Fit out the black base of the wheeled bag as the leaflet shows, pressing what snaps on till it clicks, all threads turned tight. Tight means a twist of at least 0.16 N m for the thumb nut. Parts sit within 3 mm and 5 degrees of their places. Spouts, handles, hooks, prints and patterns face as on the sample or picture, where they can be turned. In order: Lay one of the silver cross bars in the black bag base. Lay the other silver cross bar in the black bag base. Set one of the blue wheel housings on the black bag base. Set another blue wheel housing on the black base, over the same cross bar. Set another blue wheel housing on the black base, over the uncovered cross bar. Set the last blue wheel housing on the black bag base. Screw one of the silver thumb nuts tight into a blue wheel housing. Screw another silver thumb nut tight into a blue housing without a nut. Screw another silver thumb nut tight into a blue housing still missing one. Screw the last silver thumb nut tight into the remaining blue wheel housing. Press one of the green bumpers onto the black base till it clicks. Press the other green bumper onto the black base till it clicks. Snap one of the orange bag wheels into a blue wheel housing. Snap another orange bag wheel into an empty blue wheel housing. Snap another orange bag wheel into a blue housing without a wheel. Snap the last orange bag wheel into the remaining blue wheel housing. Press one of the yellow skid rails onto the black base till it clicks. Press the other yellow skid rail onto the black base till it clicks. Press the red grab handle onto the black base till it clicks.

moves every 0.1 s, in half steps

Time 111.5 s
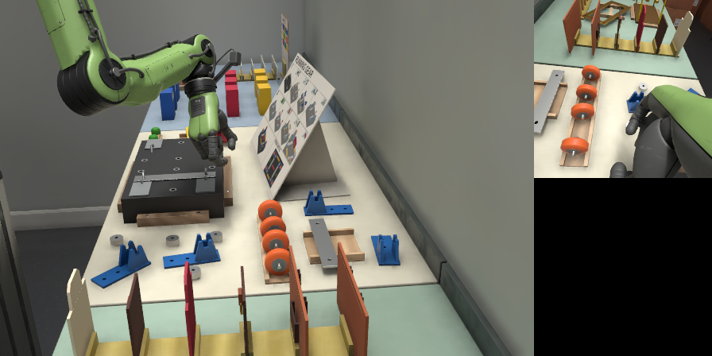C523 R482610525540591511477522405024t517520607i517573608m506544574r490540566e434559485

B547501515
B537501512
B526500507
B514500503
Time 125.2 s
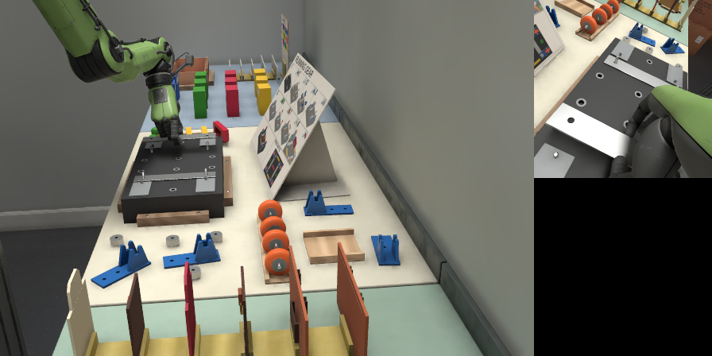C523 R447623591518597517505517402014t518527607i518566608m506545562r490543556e418559540

hold
hold
hold
R500500500498500501500
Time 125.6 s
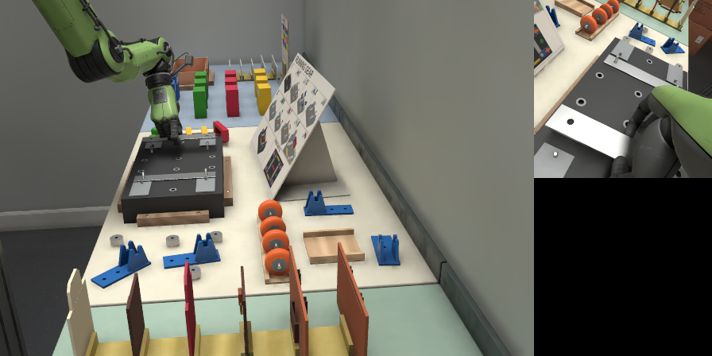C523 R447623591518597517505517402014t517527607i518566608m506545562r490543556e418560540

R500502500497500502500
R499502503497500502500
R498502501497500502500
R498502501497500502500
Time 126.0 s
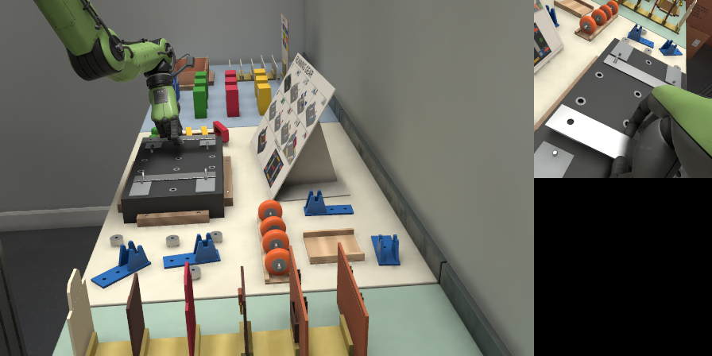C523 R447624591516598515505514401014t517527607i518566608m506545562r490543556e418559542

R498504501497500502500
R500506500
R500510500
R500512500
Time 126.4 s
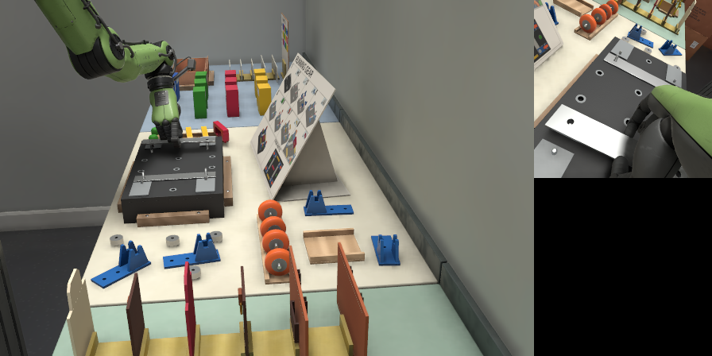C523 R447626591515598514504513401014t517527607i518566608m506545562r490543556e418559543

R500512500501498502500
R500510500
R500508500
R498504501
